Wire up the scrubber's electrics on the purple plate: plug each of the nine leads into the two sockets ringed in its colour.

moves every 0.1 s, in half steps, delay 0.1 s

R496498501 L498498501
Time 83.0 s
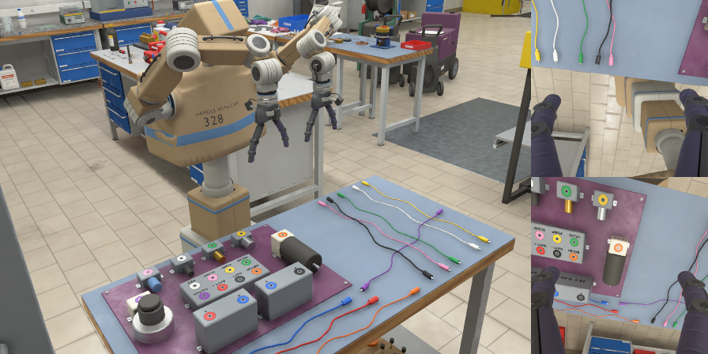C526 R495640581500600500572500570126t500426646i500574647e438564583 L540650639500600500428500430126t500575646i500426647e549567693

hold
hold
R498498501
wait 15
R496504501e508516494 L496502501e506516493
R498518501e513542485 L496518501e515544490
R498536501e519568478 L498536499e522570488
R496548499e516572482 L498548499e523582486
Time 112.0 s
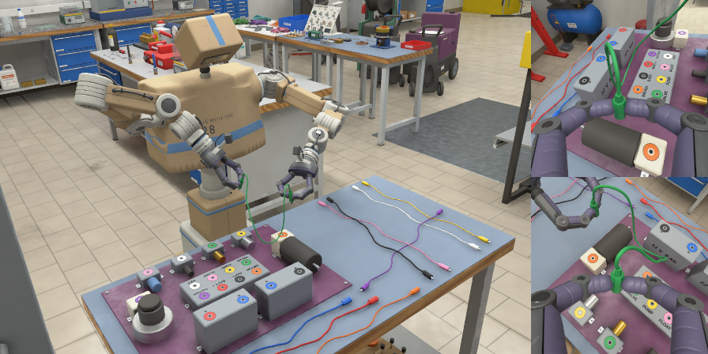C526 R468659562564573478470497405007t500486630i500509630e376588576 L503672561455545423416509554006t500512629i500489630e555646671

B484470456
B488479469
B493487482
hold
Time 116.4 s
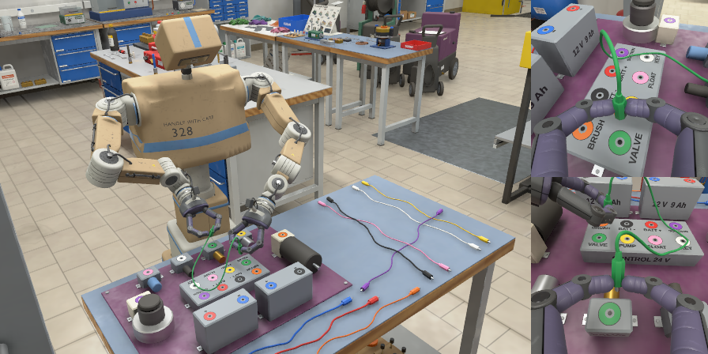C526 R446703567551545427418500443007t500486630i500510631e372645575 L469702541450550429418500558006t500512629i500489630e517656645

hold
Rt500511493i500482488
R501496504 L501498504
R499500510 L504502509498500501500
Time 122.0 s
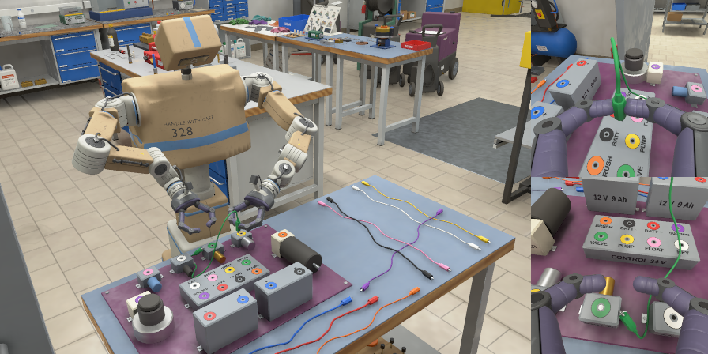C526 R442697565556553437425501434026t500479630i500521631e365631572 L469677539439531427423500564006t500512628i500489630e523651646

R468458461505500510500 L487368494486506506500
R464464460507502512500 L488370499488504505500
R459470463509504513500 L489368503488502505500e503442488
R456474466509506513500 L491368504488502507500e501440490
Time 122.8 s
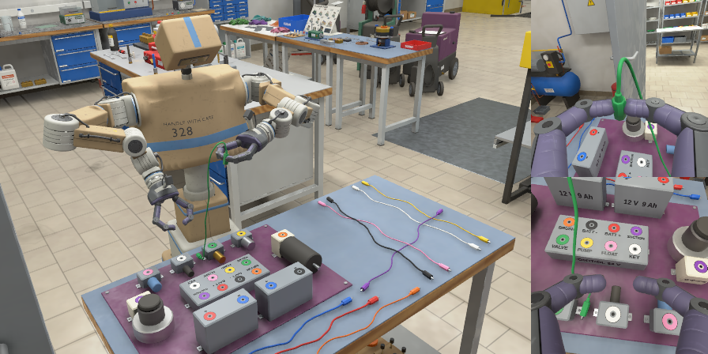C526 R426685550545568442423497436026t500479630i500521631e346615574 L464623537434512426426507567006t500512628i500489630e525630642

R441478481511508512500 L492368514485498508500
R441476483509508511500 L493372517485498510500e479460492
R436474483509510511500 L492368521483498509500e474464490
R437472486508510509500 L493374525485496510500e479460494
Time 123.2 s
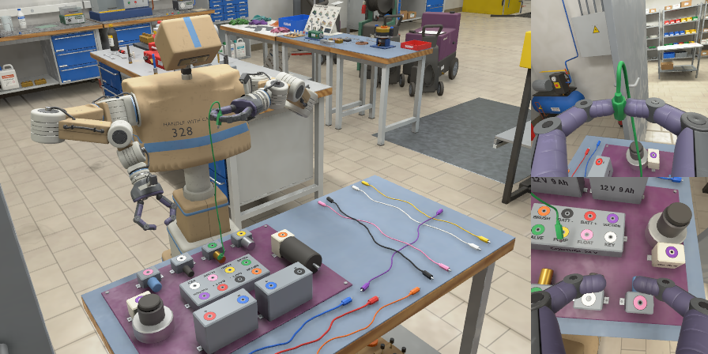C526 R413681545536575445420495440026t500479630i500521631e337610578 L462596539435501424425509565006t500512628i500489630e522620641

R442474491508510509500 L493380525485494508500e478458496
R448474493507508506500 L497388526487494509500e474464495
R462482495505506506500 L498420520490496507500e475480493
R476488497503504503500 L498450514e478492496
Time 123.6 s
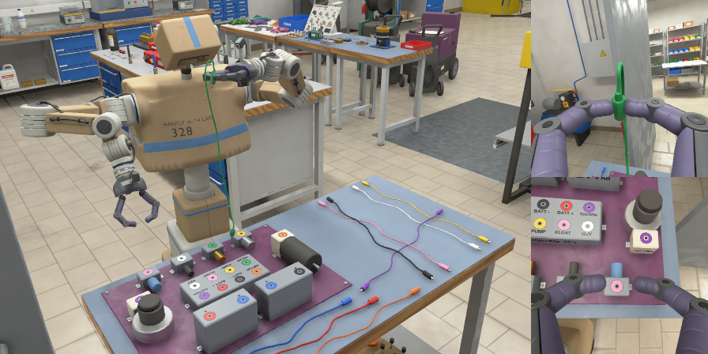C526 R401676542529580447417494445026t500479630i500521631e329608582 L461571543437489423422511562006t500512628i500489630e518612640

R490492499 L500474508497498503500e487496496
hold
hold
R501496504
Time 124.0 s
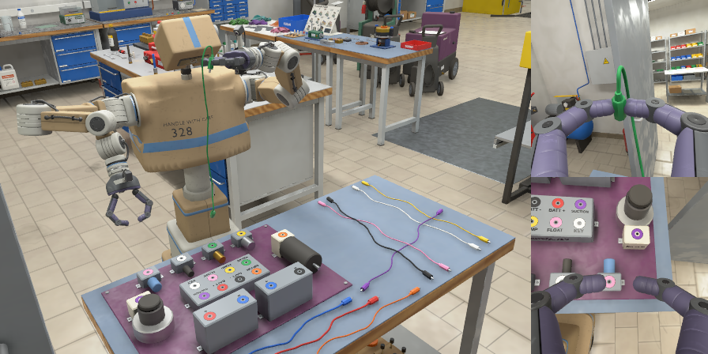C526 R397675541527581448416494446026t500479630i500521631e327608583 L460565544439486422421511560006t500512628i500489630e515611639

hold
hold
R501496504 L503498505
L502498507
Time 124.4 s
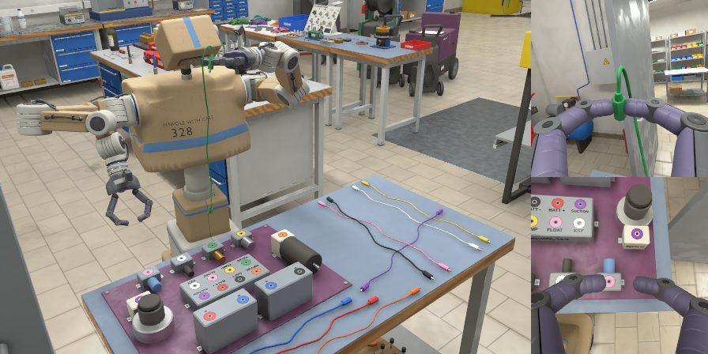C526 R397675541527581448416494446026t500479630i500521631e327608583 L460565544439486422421511560006t500512628i500489630e515611639

hold
hold
hold
hold
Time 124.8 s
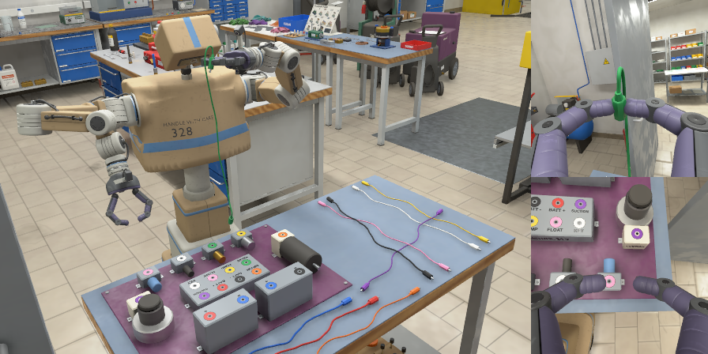C526 R397675542527581448416494446026t500479630i500521631e327608583 L460565545439486422421511560006t500512628i500489630e516612639

hold
hold
hold
hold
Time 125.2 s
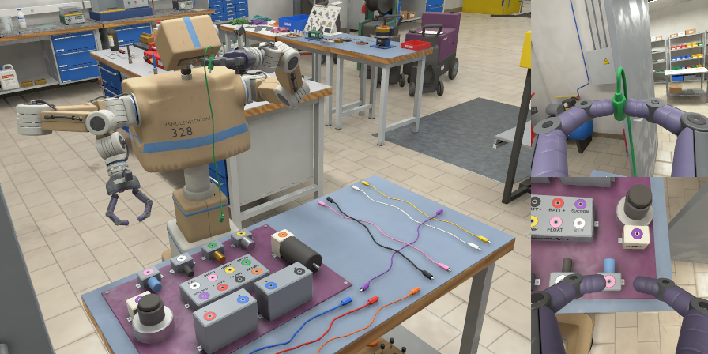C526 R397675542527581448416494446026t500479630i500521631e327608583 L460565545439486422421511560006t500512628i500489630e516612639

hold
B500501501
B501502504
R503496505 B502503507
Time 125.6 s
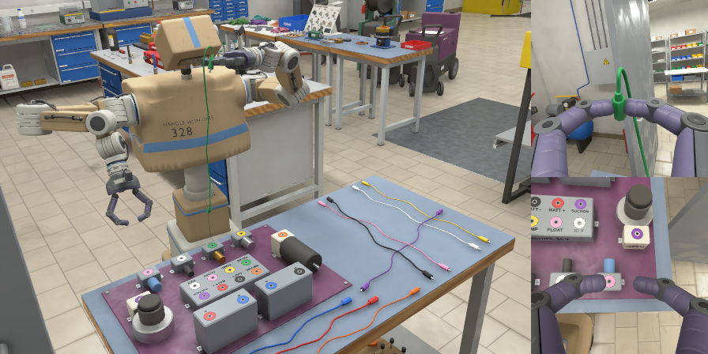C526 R397675542527581448416494446026t500479630i500521631e327608583 L460565545439486422421511560006t500512628i500489630e516612639

B503504509
B504506511
B505507514
B505508516
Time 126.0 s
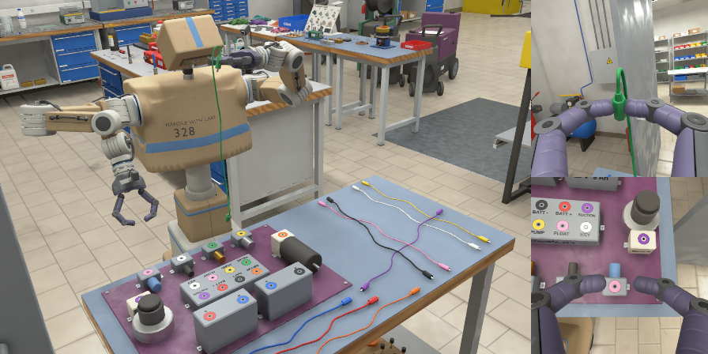C526 R403675541528581449417494444026t500479630i500521631e332607581 L466565545441486421420511558006t500512628i500489630e519612641

L503498505 B505508517
B506508517
B506509517
B506509518
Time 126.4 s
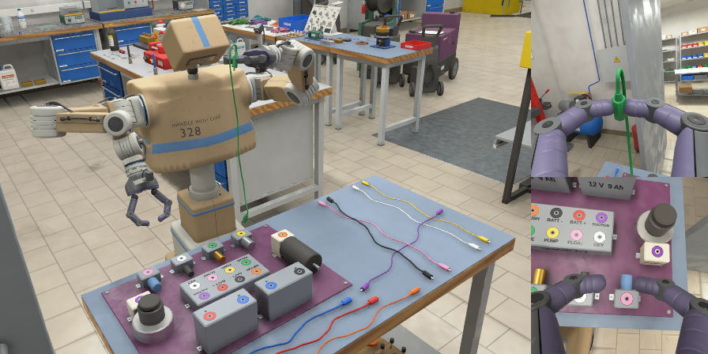C526 R413675540531581450420494440026t500479630i500521631e340607576 L476565547444486418417511555006t500512628i500489630e524612645

B506509518
B506508517
B505507515
B504507513
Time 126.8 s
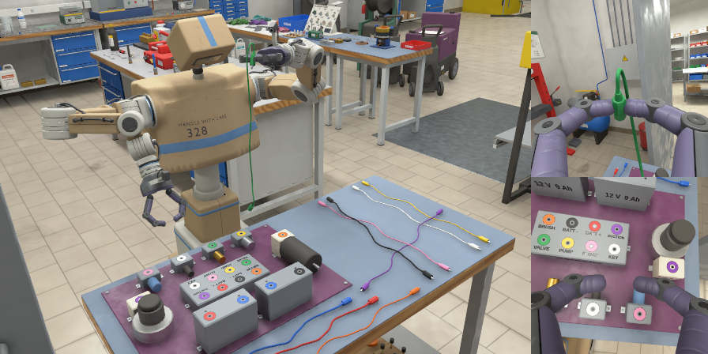C526 R425675539533581452423494437026t500479630i500521631e350607571 L487565549449486415414511550006t500512628i500489630e531612650

B503506512
B503505510
B502503507
B502502504
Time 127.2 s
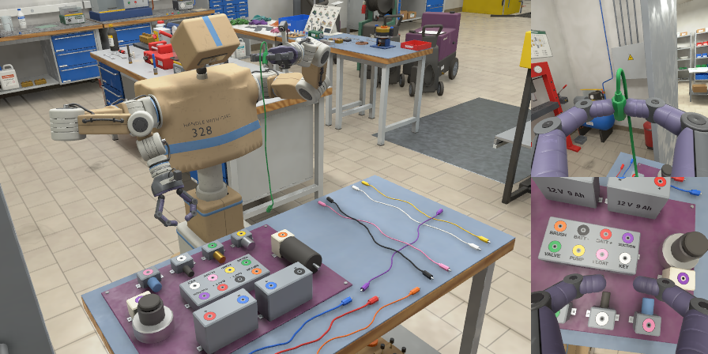C526 R433675539535581453425494434026t500479630i500521631e356607569 L494565551452486414413511547006t500512628i500489630e534612653

hold
hold
B500500501
B500501502
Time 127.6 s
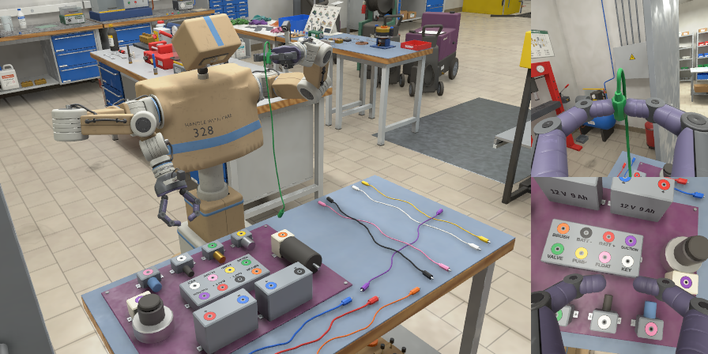C526 R434675538535581453426494433026t500479630i500521631e358608568 L496565551452486413412511547006t500512628i500489630e535612654

hold
B501502502
B501502504
B502502505
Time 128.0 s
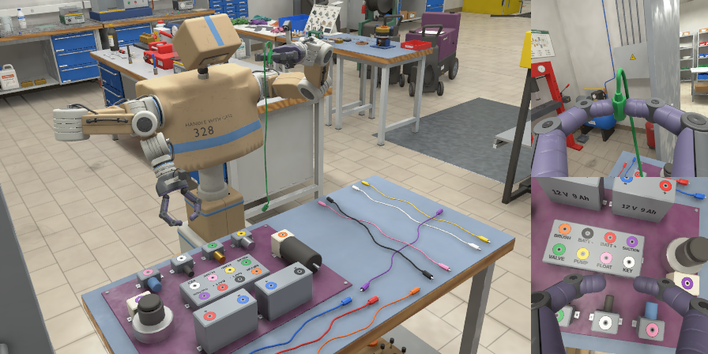C526 R435675539535581453426494433026t500479630i500521631e359607568 L497565552453486413412511546006t500512628i500489630e536612654

B502502505
B502503505
B502503506
B502503506
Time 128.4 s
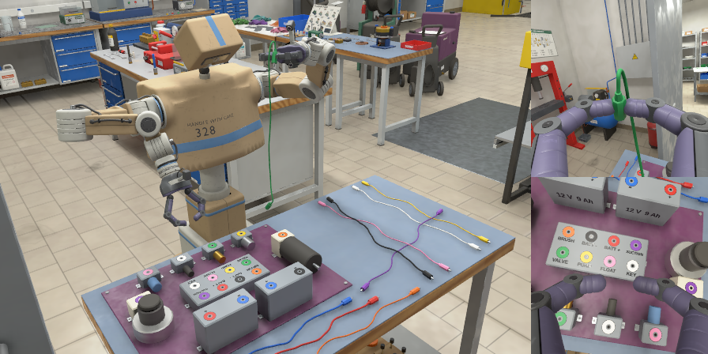C526 R439675538536581454427494432026t500479630i500521631e362607567 L500565553454486412411511545006t500512628i500489630e537612656

B502503506
B502503507
B502504508
B503504508
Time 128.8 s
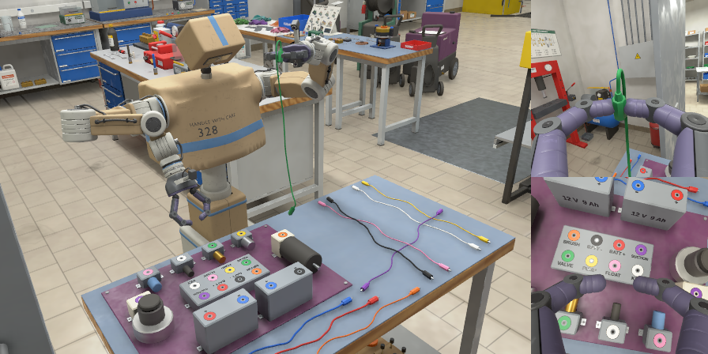C526 R443675539537581455428494431026t500479630i500521631e365607565 L504565554455486412411511543006t500512628i500489630e539612658

B503504508
B503504509
B503505509
B503504509
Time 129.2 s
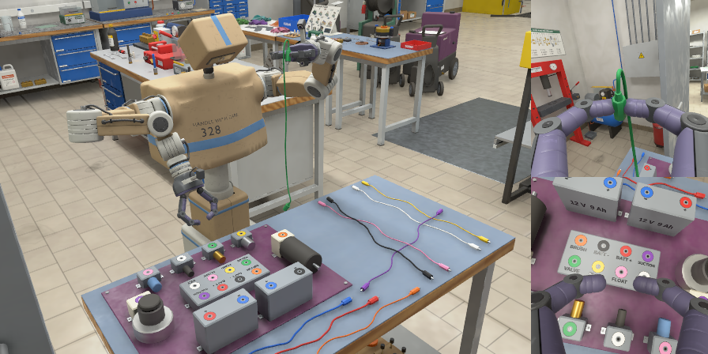C526 R448675539538581456430494429026t500479630i500521631e370607564 L509565556458486411410511541006t500512628i500489630e542612660

Lt500479484i500534468 B503504509
B503505509
B503505509
B503505510
